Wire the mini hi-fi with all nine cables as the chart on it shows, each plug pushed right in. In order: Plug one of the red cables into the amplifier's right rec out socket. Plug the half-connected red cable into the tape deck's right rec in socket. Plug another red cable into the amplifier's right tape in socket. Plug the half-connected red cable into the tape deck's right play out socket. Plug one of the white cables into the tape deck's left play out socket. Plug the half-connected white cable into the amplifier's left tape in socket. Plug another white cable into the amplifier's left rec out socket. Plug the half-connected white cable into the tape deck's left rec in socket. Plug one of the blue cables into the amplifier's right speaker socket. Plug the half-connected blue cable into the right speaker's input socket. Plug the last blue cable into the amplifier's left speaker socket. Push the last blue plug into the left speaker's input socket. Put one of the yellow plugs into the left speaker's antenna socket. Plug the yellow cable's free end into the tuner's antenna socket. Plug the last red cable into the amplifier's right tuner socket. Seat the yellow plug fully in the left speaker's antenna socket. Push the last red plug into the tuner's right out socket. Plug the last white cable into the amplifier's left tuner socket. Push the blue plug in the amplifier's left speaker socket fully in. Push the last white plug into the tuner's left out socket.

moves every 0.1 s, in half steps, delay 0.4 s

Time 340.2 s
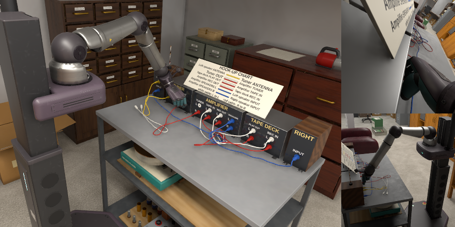C528 R529667598517597514565500424000t517535606i519556607m507545563r490543556l478542551e471551559

R512494514t504521487i503480486
R513494515
R516494515
R516494515
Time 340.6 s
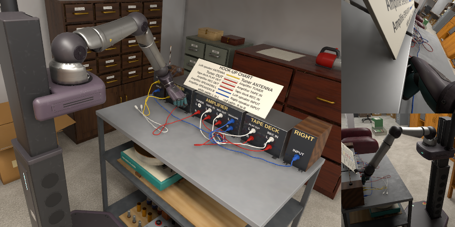C528 R530667599517597514565500424000t517536605i519556607m507545563r490543556l478542551e471552559

hold
R510494510
hold
hold
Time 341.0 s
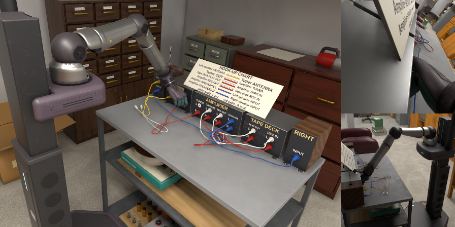C528 R531667600517598514564500423000t516537605i519556608m507545563r490543556l478542551e472554559

hold
R503496503t503511494i502488493
R500498497t501500500i500499500
R500500497t500498500i499502500e494496503
R498500496t500495502i499504500
Rt500496500i499504499
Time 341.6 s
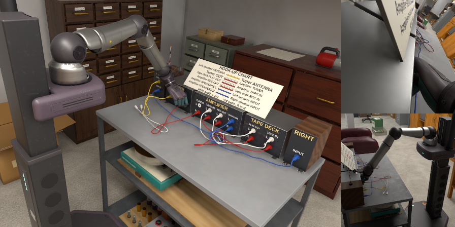C528 R531667601517598514564500423000t515537605i519557608m507545563r490543556l478542551e472554559

R494500492i500503500
R480496478504494496500t501500499i500502500m500499504r500499502l500499501
R468496464508488491500t502500500m500498507r500498506l501498505
R470494465508488491500m500498507r500499505l500499504
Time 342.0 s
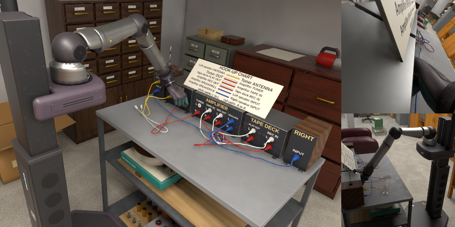C528 R531667601517597515565500424002t515535606i519559608m507545563r490543556l478542551e471554559

R480496475m499500506r500499503l501499503
Rm499501505r501498504l500500502
Ri499500500m500501503
Rm500500502r500499503l501500502
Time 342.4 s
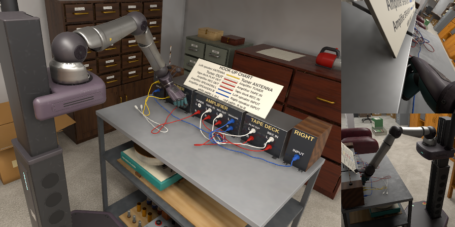C528 R529667599519597517567500425006t516532606i518562608m507544566r490542558l478540553e470550560

Rr500501502l501499503
R497496497t501498501i500502500l500500502
R494490494r500501501l500500502
R489478492500498500500
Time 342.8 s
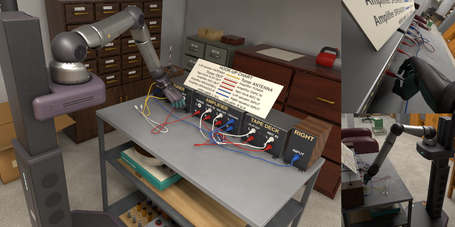C528 R527666596520596519569500428007t517532606i518563608m506544573r491539564l478540556e468546560

R474460484500492500500t500499500
R456442480499482499500
R430438477496464496500e434412503
R409440479494446494500
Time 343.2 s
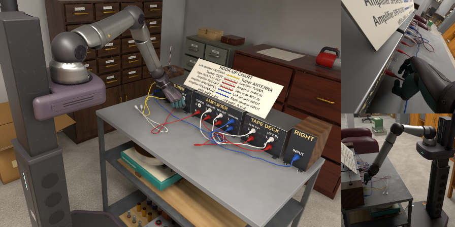C528 R526666596520596519569500428009t518530606i518564608m506543574r490540566l478539559e467546560

R394452484494432492500
R389464488493426490500
R388474492494424489500
R388478492494422489500
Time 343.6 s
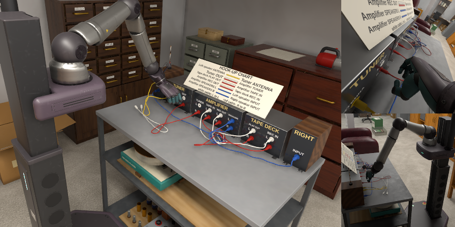C528 R519658593519596521577498437010t518529606i518565608m506543574r490540566l479539560e463536560

R388480492496422490500e418470502
R388482492496422490500e457470492
R394486495498426490500e487474488
R400488498501430490500e498482490
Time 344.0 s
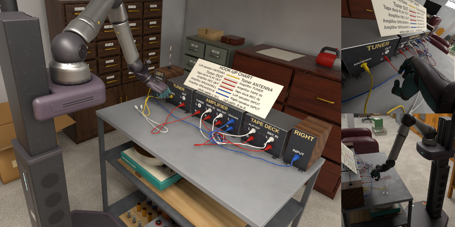C528 R502652592516596524596491472010t518529606i518565608m506543574r490540566l479539560e444525562

R411496500503438491500
R425500500503448494500
R448508500503464497500
R469512498501478499500
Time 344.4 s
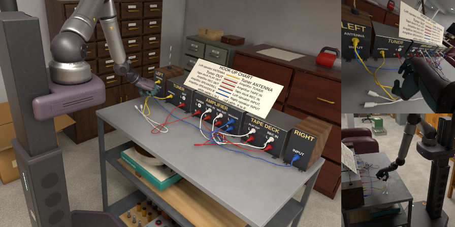C528 R485649591511596527598485513010t518529606i518565608m506543574r490540566l479539560e434520562

hold
R494506497
R497502497
hold
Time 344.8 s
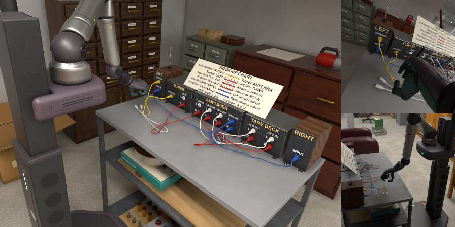C528 R473649592507595531590481538010t518529606i518565608m506543574r490540566l479539560e434519562

hold
R496500507
R490502519
R481512534
R478526543
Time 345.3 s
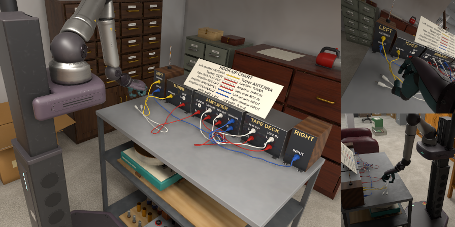C528 R472651592506595531589481541010t518529606i518565608m506543574r490540566l479539560e435521563

R478552540503498500500
R486572529
R492586514
R497586506500500500500
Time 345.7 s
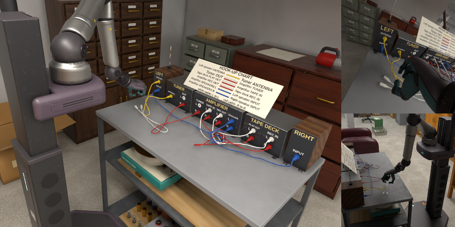C528 R471651594506595531589481541010t518529606i518565608m506543574r490540566l479539560e433522563

R497576500
R499560499
R500542497
R500526497
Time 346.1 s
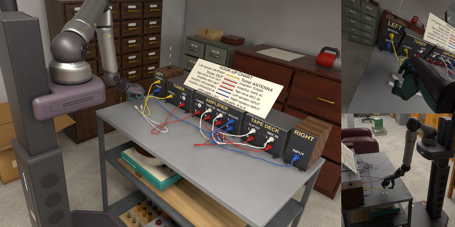C528 R468661600506595532589481542010t518529606i518565608m506543574r490540566l479539560e432531568

hold
hold
hold
hold
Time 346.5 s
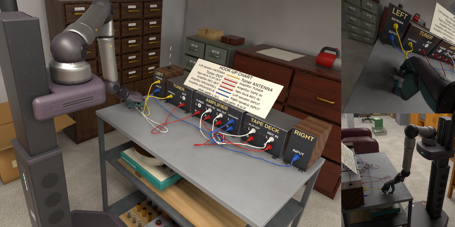C528 R468672601506595531589481542010t518529606i518565608m506543574r490540566l479539560e433542572

R500506497t499504501i500495500
R500508497t500504501
Rt500504501i501495500
Rt500503500i501495500
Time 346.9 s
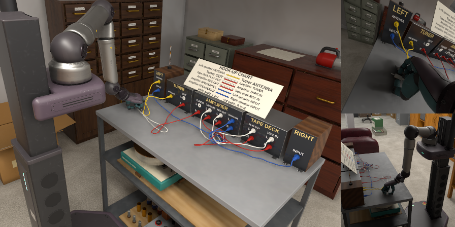C528 R468673601505595531589481542009t518530606i518565608m506543574r490540566l479539560e433543572

Ri501495500
Rt499502500i500495500
Rt500500499i500498499
Rt500502498i500497498m500500498r500500498l500500498
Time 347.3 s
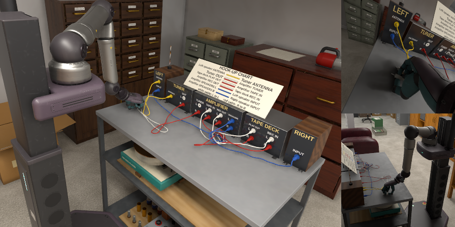C528 R468673601506595532589481542005t518532606i518561608m506543574r490540566l479539560e433543572

Rt501505498i501496498m500500497r500500497
R500508494l501500497
Rt500506497i500495498m500500497r500500498
Ri501494498r500501498l500501498
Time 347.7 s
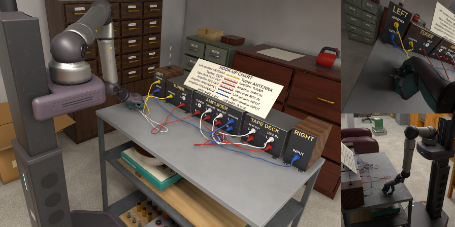C528 R468673601506595532589480541001t518534607i519557608m506543574r490540566l479539560e433544572

R500502494t500507497m500501498
R500496494i501493497m500501498r499501498l500501498
R500488497t500508496i501492496
R501480496499502501500t500509495i501491495
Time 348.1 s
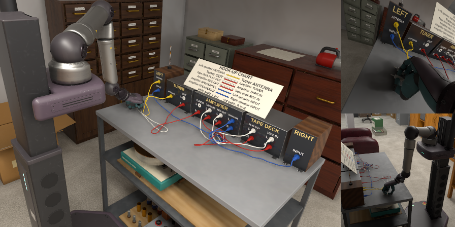C528 R468673601507594532589480541001t518534606i519557607m506543571r490540563l479539557e433544572

R511460491500506503500t500510495i501490495m500500499r500500499e497460489
R524440484500512503500m500500497r500501498l500500498
R550428471499526504500t500508496i502492496r500501497
R576424459497540506500m500500497l500501498
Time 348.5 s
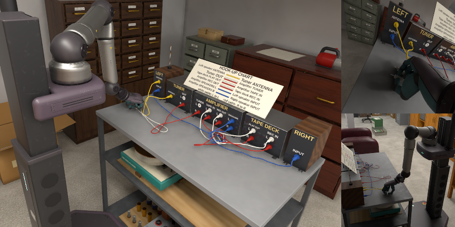C528 R468673601506595531589480542001t518535606i519556608m506544568r490541561l479541555e433543572

R595434447497552509500r500501498l500501498
R609444441499558510500i501492495m500501498r500501498
R613456437499560510500
R617462435500562508500
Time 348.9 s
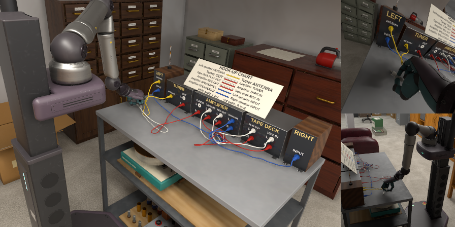C528 R471665599507595531591482536001t518534606i518556608m506544565r490542558l478541553e433535569

R617468435500562508500
R617472435502564510500
R619478437502564510500
R619482437504564510500
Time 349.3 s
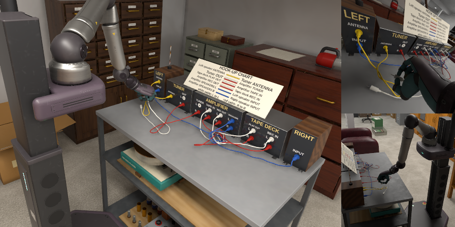C528 R487656590511596527599487508001t518535606i519556608m506545563r490543556l478542551e438525564

R620486438504564510500
R623492441504564510500
R622504451504558507500
R618516466504552507500
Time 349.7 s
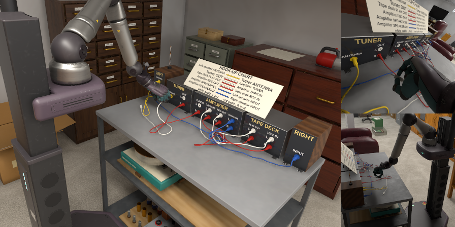C528 R504652581514596523597491478001t518534606i519556608m506545563r490543556l478542551e443523562

R602526487503540506500
R582530504503528506500
R557528510
R534520511
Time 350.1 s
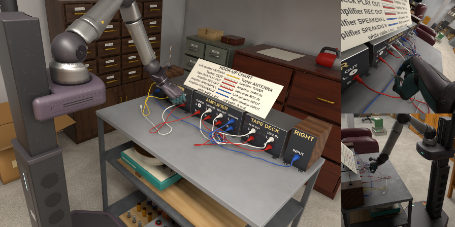C528 R524650572517596520584497446001t518534606i519556608m506545563r490543556l478542551e460523555

R517512508501502499500
Rt500508497i502491495
hold
hold
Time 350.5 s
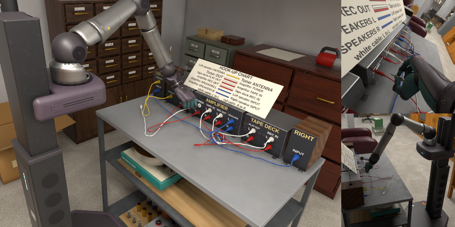C528 R541655571518597518570500429001t518534606i519556608m506545563r490543556l478542551e473530550

hold
hold
hold
hold
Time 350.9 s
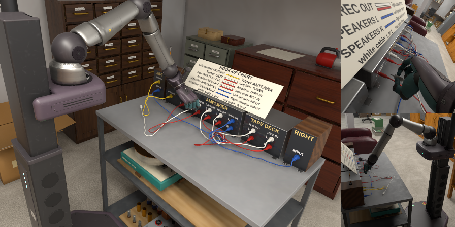C528 R543656572519597518569500428001t518534607i520556608m506545563r490543556l478542551e475533550

hold
hold
R510498504497502503500
R519496512494506506500
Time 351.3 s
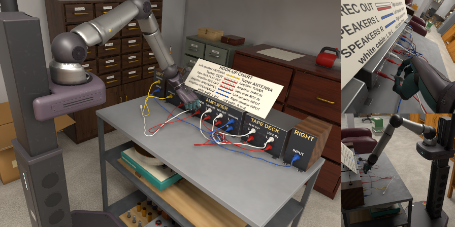C528 R543656572519597518569500428001t518534607i520555608m506545563r490543556l478542551e475533550

R529494519492508509500
R529494522492506509500
R527496521
R520498517497502503500
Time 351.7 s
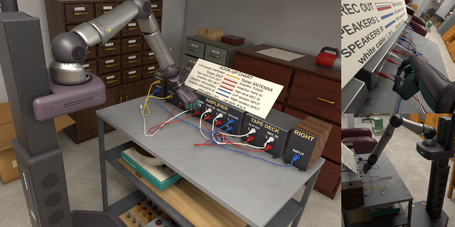C528 R543656572518597518569500428001t518534607i520555608m506545563r490543556l478542551e475533550

R519498515
R516498512
R511498508
hold
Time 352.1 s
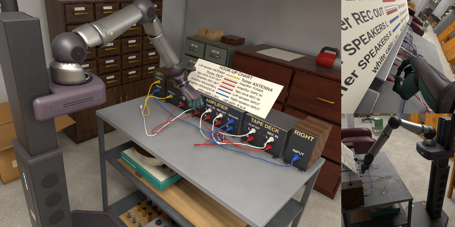C528 R547656576515598513567500425001t518534607i520555608m506545563r490543556l478542551e480537548

Rt502509495i500491494
Rt503511494i500490493
Rt503513493i501488492
Rt504515492i503487492
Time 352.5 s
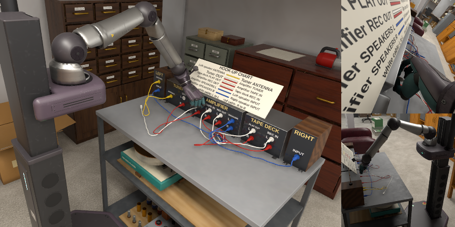C528 R550656578515598513566500425001t517534607i520555608m506545563r490543556l478542551e481540548

Rt504516490i503486490
Rt504518489i503485489
hold
R503496500t504522486i504481486
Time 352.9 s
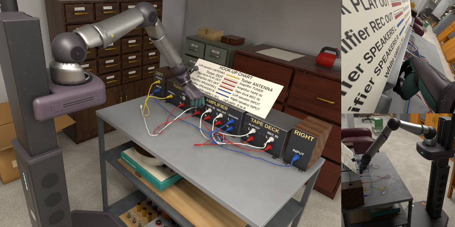C528 R550656578515598513566500425001t517534607i519555608m506545563r490543556l478542551e481540548

R506496506t505523485i505481485
R510496513
R514494517t505524484i505480484
R513496515
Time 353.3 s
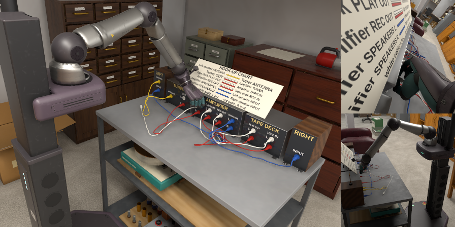C528 R550656578515598513566500425001t517534607i519555608m506545563r490543556l478542551e481540548

R515494517e502514504
Re500512506
R512494511
Rt505522486
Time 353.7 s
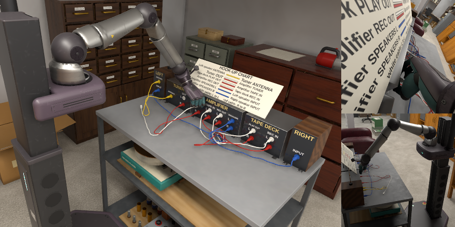C528 R551656579514598512566500425001t517534607i519555608m506545563r490543556l478542551e482541548

hold
hold
R503496503t505518490i504482487
R500498497t502507497i502492496
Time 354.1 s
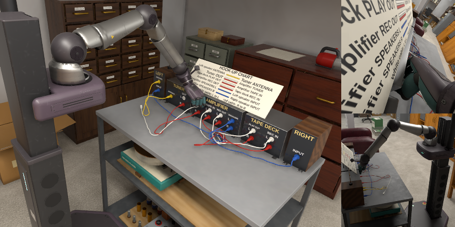C528 R552656580514598512566500425000t516536606i518556609m506545563r490543556l478542551e482543548

Rt500499500i500501500
Rt500497500i499503500
R499500499t500495501i499505500
R493500493t501494500i499508499m500499505r500500503l500500502
R475500476507496493500i499507499m500499506r500499504l500499503
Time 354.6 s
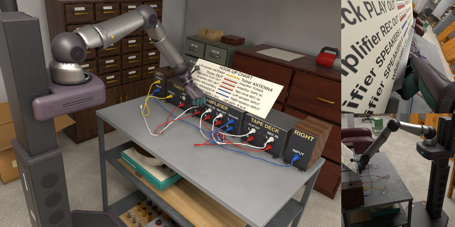C528 R552656580515598513566500425000t516535606i519556609m506545563r490543556l478542551e482543548

R460498458514492486500t501500500i499503499m500500506r500496505l501497504
R460498458t501502500i500499500m500500506r500498505l501498505
Rm500499505r500500504l500500503
Rr500501503l500501503
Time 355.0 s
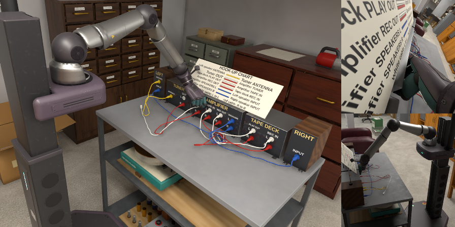C528 R552656581515598513566500425008t516530607i518561609m506545564r490543557l478542552e481542548

Rr500500502l500500502
Rm500500501
R499498499501500499500r500499501
Rl501500501
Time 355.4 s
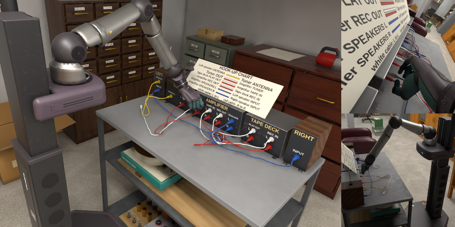C528 R547656576520596519569500427009t517530607i518564608m506544572r490540563l478539557e477535550

Rr500500501
R500498497
Rt500505500i501495500
R500500497
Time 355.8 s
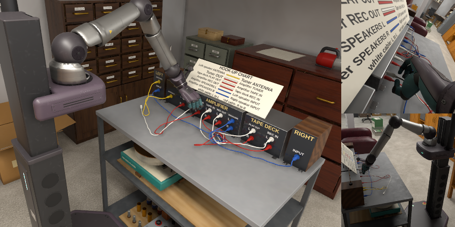C528 R547656575520596519569500428008t518531606i518563608m506543574r490540565l478539559e476535550

Ri501494500
R501502499i500495500
Rt500501500i500495500
Rt500501500i501494499
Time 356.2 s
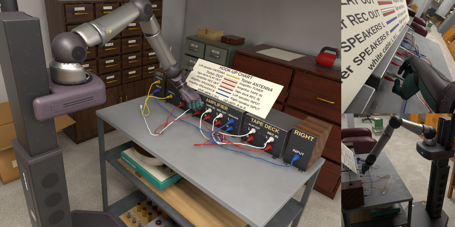C528 R547656575521596520569500428004t518533606i518561608m506543574r490540566l479539560e476535550

Rt500502500
R499498499t500498500i500499500
R500498500t501504498i501495497m500500499r500500499l500500499
R504496504m500500498r500500498l500500498
